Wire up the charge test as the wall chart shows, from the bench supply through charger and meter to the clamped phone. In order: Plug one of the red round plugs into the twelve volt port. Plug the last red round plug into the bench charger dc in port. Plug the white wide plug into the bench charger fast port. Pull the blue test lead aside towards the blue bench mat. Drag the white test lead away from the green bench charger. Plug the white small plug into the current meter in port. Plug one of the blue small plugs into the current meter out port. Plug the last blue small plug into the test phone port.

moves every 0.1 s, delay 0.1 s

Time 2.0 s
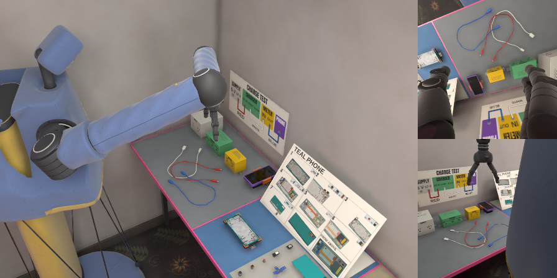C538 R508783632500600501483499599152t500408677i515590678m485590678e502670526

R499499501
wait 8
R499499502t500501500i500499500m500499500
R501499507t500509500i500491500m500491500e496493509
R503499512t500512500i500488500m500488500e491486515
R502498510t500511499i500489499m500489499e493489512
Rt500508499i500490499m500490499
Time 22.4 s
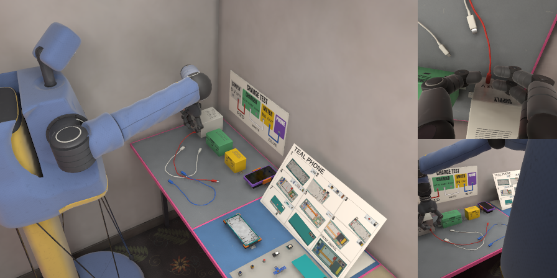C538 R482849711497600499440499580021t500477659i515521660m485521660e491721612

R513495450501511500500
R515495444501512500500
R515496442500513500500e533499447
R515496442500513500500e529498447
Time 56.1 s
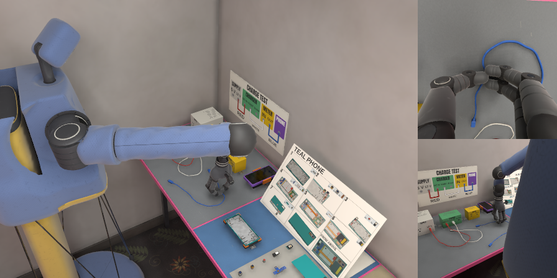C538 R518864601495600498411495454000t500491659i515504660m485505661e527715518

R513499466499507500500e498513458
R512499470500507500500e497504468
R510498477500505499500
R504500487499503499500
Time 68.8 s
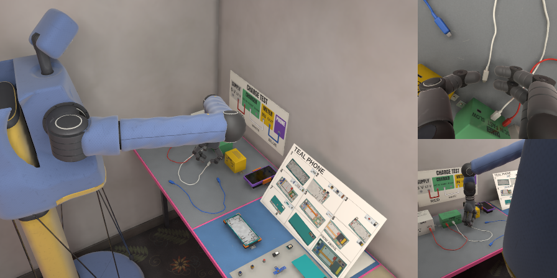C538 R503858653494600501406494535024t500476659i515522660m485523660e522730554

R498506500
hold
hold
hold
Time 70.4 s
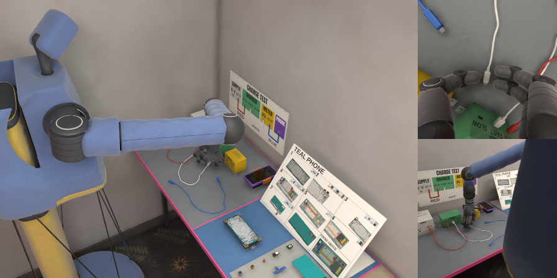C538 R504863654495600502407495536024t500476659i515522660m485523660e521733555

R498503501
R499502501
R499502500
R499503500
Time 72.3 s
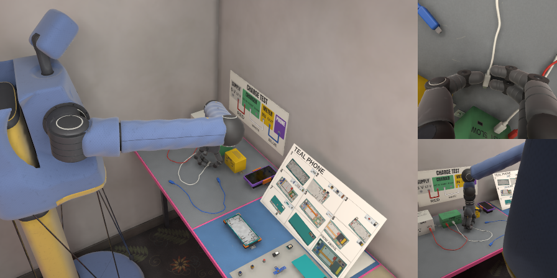C538 R503865654495600502407495536008t500483659i515514660m485515660e521735555

Rt500499500i500494500m500501500
Rt500500499i500498499m500499499
Rt500507496i500494496m500494497
Rt500513493i500491494m500489495
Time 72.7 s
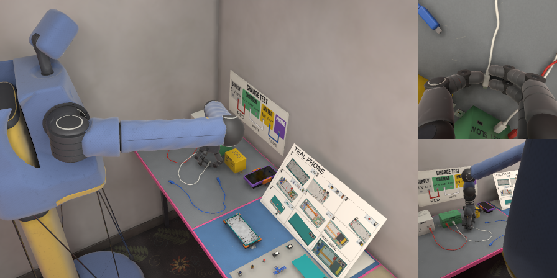C538 R503865654495600502407495536007t500483659i515511661m485514660e521735555

Rt500516491i500488493m500487493
hold
hold
R500486499500502499500m500487494
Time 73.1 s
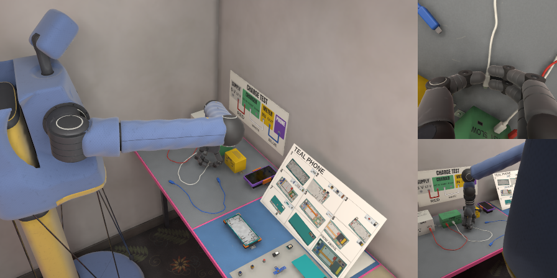C538 R503865654495600502407495536004t500485659i515510660m485513660e521735555

R502473497500506499500
R511471488499519499500
R519480480498532499500
R522491481498534499500e504503479
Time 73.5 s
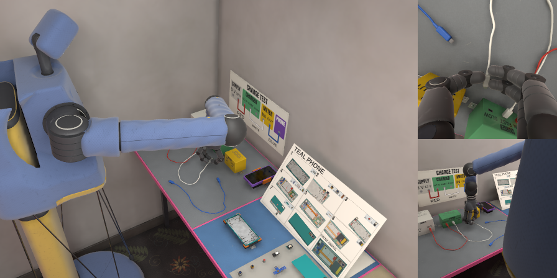C538 R507856650497600502416496554004t500485659i515510660m485513660e522731551

R520500488498529499500e502506488
R517506498498517500500e499508499
R514508505499507500500e498508506
R508504506
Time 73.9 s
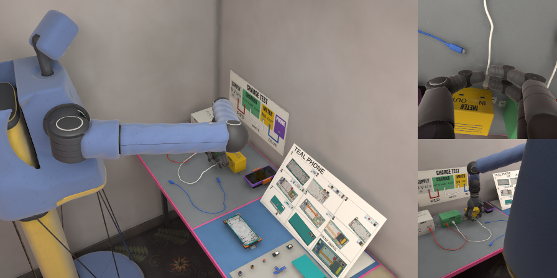C538 R516857646497600501440497580004t500485659i515510660m485513660e524733545

hold
hold
R499498500
hold
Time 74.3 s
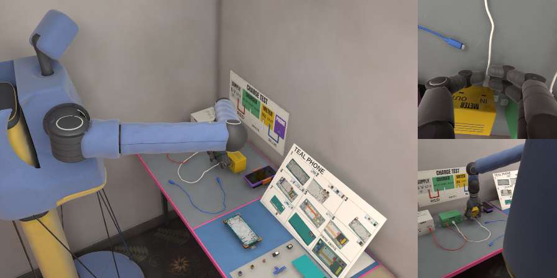C538 R517858647497600501440498580004t500485659i515510660m485513660e523733546

hold
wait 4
R500499501
R502499502
R503499502
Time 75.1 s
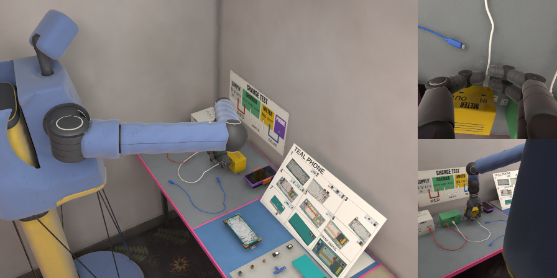C538 R518858648498600501440498580004t500485659i515510660m485513660e523733546

R504498502
R504498503500499500500
R504498503
R504499503
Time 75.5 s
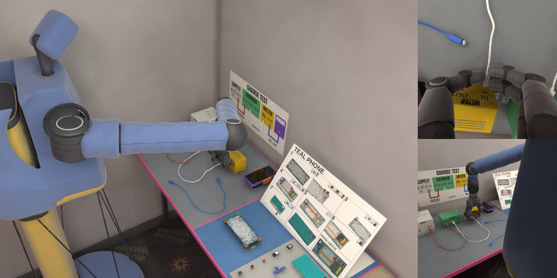C538 R520857649497600501440498580004t500485659i515510660m485513660e523733547

R504499503
R504499503
R504499503
R503499503
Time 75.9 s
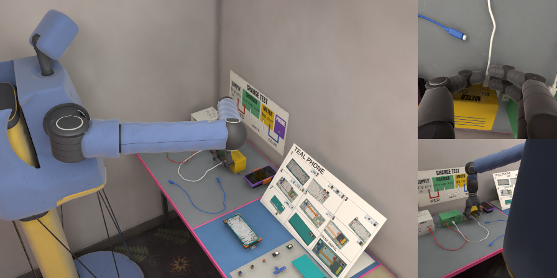C538 R522858650497600501440498580004t500485659i515510660m485513660e523733548

hold
hold
R502499503t500518489i500486492m500484492
R503498503t500519488i500485491m500483491
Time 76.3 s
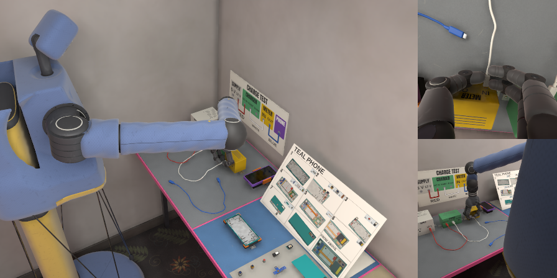C538 R522858650497600501439498580004t500485659i515510660m485513660e523733549

R504498504
R505498504t500519487
R505499505i500484490
R504499504
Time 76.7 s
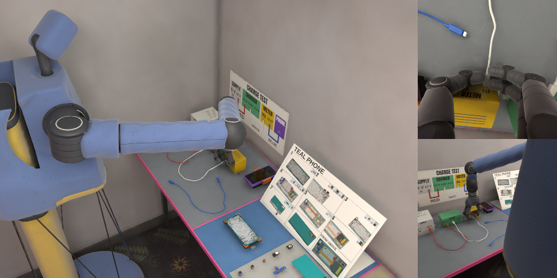C538 R523858650497600501439498579004t500485659i515510660m485513660e523733549

R505498504
hold
hold
R501499501
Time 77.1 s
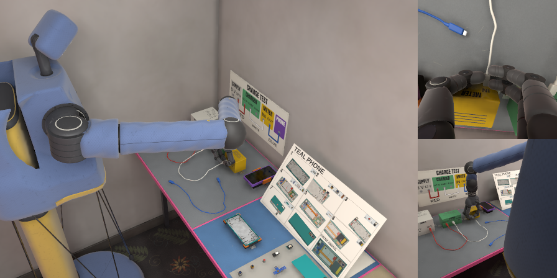C538 R523858651497600501439498580004t500485659i515510660m485513660e522734550

R497499499
R496499499
R497499499500500500500
hold
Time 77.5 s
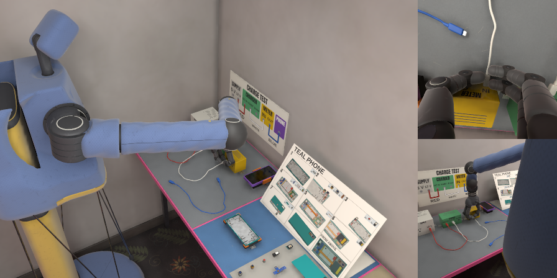C538 R523858650498600501440498580004t500485659i515510660m485513660e523734549

hold
hold
R499498500
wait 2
R498499500
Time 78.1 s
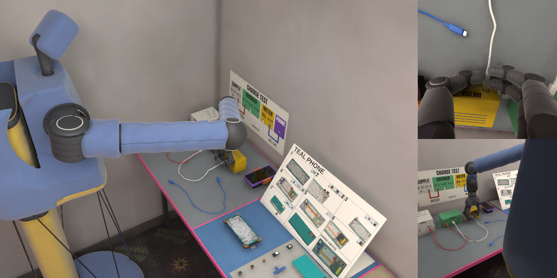C538 R523857650497600501440497580004t500485659i515510660m485513660e523733548

R499499500
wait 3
Ri500485491
Rt500513492i500492494m500489494
Rt500501498i500503498m500500498
Rt500494500i500510499m500507499
Rt500492501i500511500m500508500
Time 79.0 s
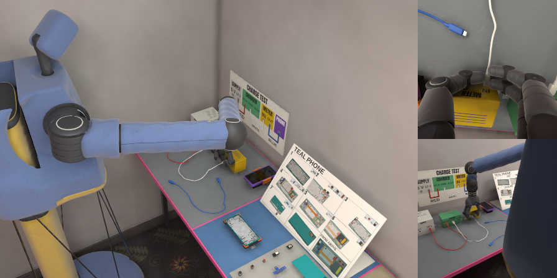C538 R523857650497600501439497580005t500485659i515511660m485513660e523733548

Rt500492501m500507500
Rt500497500i500503501m500503501
Rt500500499
R498497501m500499500
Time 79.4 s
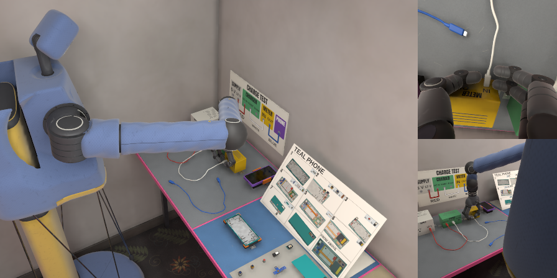C538 R523857650498600501440497580021t500477659i515521660m485521660e523734548

R497493500
R496488499
R495484498
R495483498
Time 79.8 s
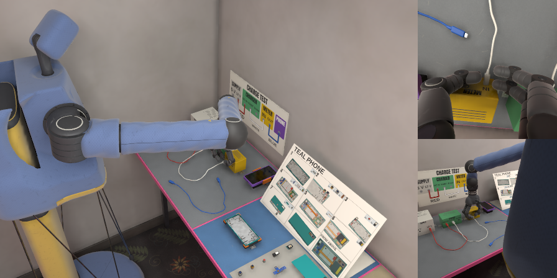C538 R522854650498600501440498580020t500478658i515521660m485521660e523732548

R495485499e501489499
R495489499e501487501
Re500492502
R498498500
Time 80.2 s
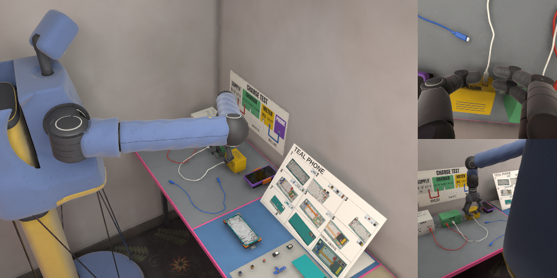C538 R521849649498600502440497580020t500478658i515521660m485521660e524727547

hold
hold
R498500494500491500500t500498500i500502500m500502500
R497501487500481500500
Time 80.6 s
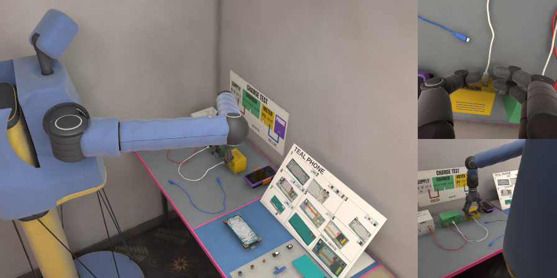C538 R521849649497600501438497579020t500478658i515521660m485521660e524726547

R496501480501472500500
R496501476501465501500e504489483
R496501473501460501500e504486482
R495501472501458501500e503486483
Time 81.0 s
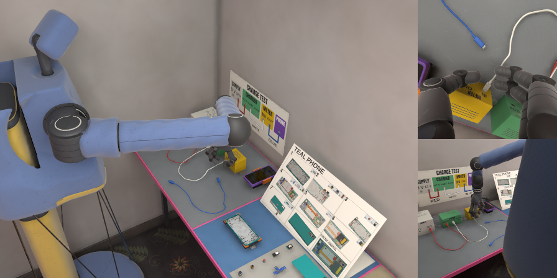C538 R520851640497600501410497544024t500476658i515522660m485523660e525723541

R495502473500460501500e502488484
R496507475500463501500e502491487
R495515477500467501500e501499490
R497515481500473501500e501501492
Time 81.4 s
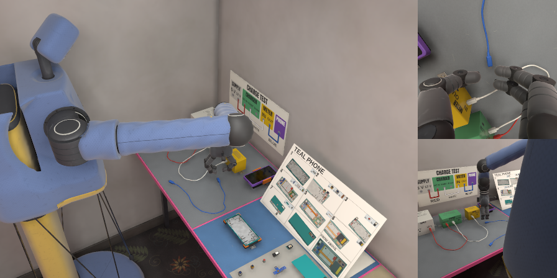C538 R518854628496600500401496487024t500476658i515522660m485523660e526718534

R497518486500482501500e500506497
R497518491500490501500
R498509496
R499501499
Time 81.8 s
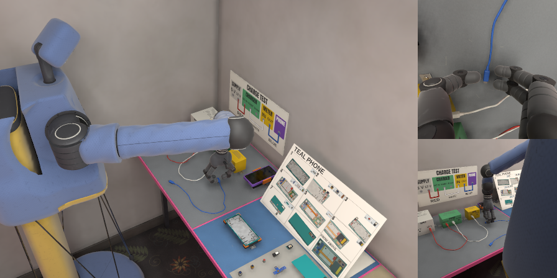C538 R517861623495600499407495464024t500476658i515522660m485523660e526719532

R498500500
hold
hold
R499501501500499500500
R499503501500497500500
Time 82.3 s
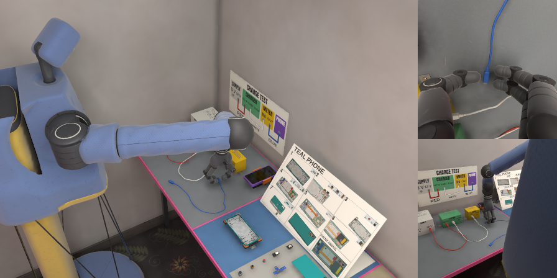C538 R517861623495600499407495464024t500476658i515522660m485523660e526719531

R499503501500497500500
R499503501500497499500
R499503501
R499503500
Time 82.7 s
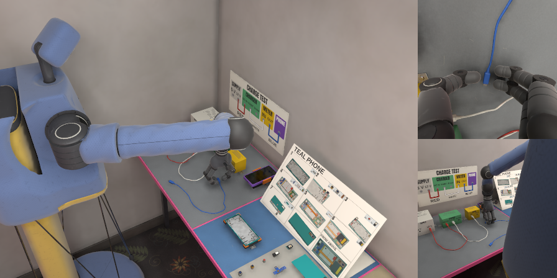C538 R517864623496600499408495460024t500476658i515522660m485523660e526720532

R499503500
R499503500
R499502501
R499502501
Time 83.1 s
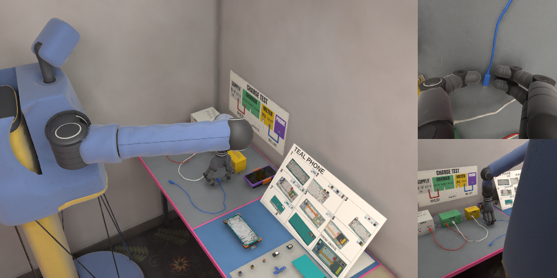C538 R517865623496600499408496460024t500476658i515522660m485523660e526721533

R499499500
R499498500
hold
Rt500500501
hold
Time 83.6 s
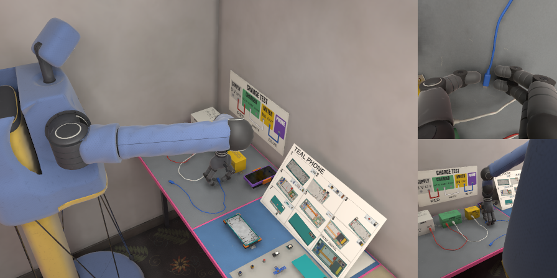C538 R517865623496600499408496460023t500476658i515522660m485523660e526721533

hold
Rt500501501i500498500m500498500
Rt500505500i500495500m500495500
Ri500495500m500495500
Rt500504500i500495500m500495500
Rt500503500i500495500m500495500
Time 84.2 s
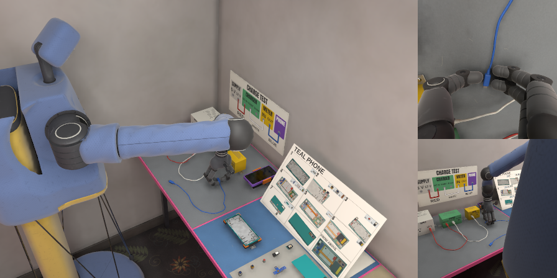C538 R517865623496600499408496460015t500481658i515518660m485518660e526721533

Rt500503500i500495500m500495500
Rt500503500i500495500m500495500
Rt500504500i500495500m500495500
Rt500498500i500494499m500500499
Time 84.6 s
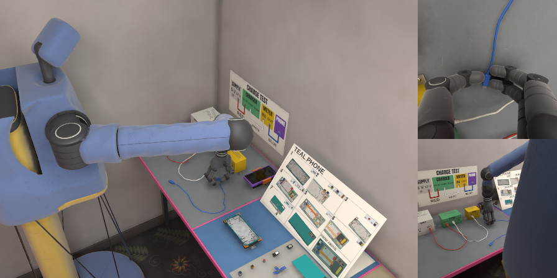C538 R517865623496600499408496460007t500483659i515513661m485514661e526721533

Rt500503498i500496498m500496498
Rt500509495i500492495m500491495
Rt500515492i500489493m500487493
Rt500515491i500489493m500487493
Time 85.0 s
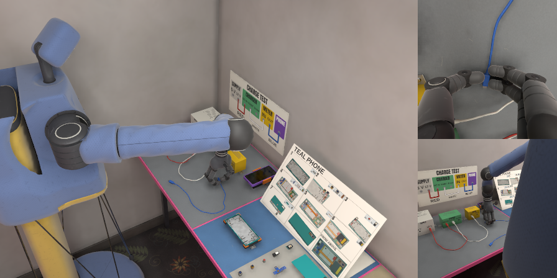C538 R517865623496600499408496460005t500483658i515510660m485512660e526721533

Rt500515491i500489493
Rm500487493
Ri500489494
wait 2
R499490501500502500500
R499477502499506500500
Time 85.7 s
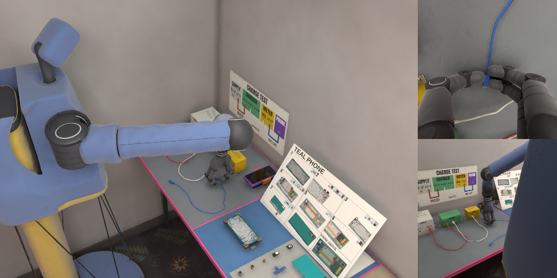C538 R517865623496600499408496460004t500484658i515510659m485512660e526721533

R500474507499519501500
R501482512499534501500
R502489514499544501500e501512498
R502491515499547501500
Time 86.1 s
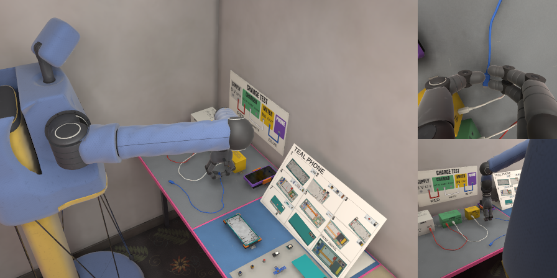C538 R518857625495600499401494487004t500484659i515510659m485512660e526720531

R502492515500547501500
R502494513500545501500e501517497
R504498512500540501500e500514499
R505504512500533500500
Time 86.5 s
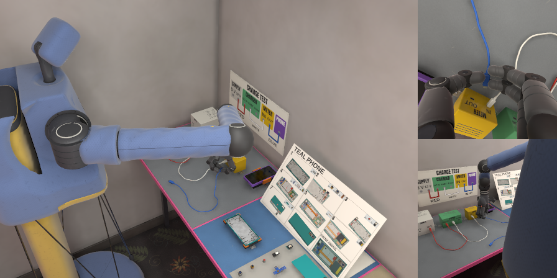C538 R519854632493600503416492553004t500484659i515510659m485512660e527726530

R508508511500522500500
R512509510500512500500
R509506507
R503501503
